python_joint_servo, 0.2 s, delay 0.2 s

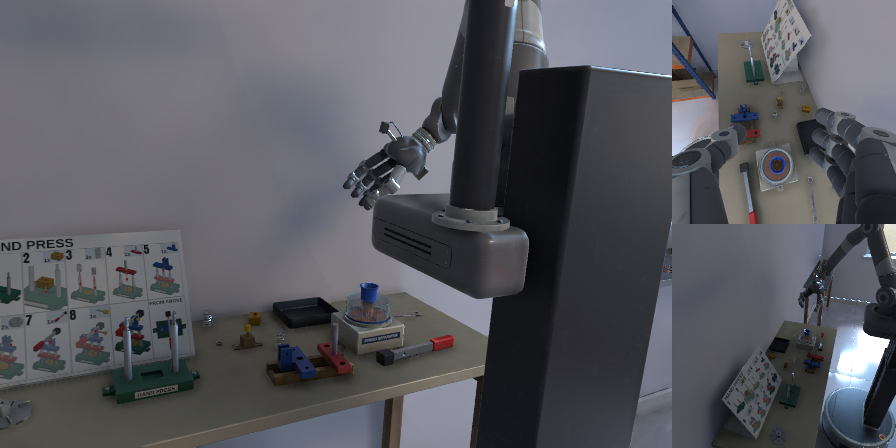R joints 37 28 11 118 32 66 -70, 536 -33 374, 22 68 -70, 97 -24 7, 90, tips 0 -64 176, 30 49 178, 0 49 178, -30 49 178. Torso joints 979. Base. Camera -539 572 558, 88 -44 -20, -43 -90 5
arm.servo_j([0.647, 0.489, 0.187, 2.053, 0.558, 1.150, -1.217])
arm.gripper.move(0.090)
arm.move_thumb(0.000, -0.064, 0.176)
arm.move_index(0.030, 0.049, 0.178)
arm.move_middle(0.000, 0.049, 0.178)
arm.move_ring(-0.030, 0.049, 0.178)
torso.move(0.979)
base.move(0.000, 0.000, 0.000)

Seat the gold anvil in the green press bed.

arm.servo_j([0.485, 0.584, 0.187, 1.905, 0.395, 1.101, -1.119])
arm.gripper.move(0.058)
arm.move_thumb(0.000, -0.047, 0.176)
arm.move_index(0.030, 0.032, 0.178)
arm.move_middle(0.000, 0.032, 0.178)
arm.move_ring(-0.030, 0.032, 0.178)
base.move(0.000, 0.000, -0.001)
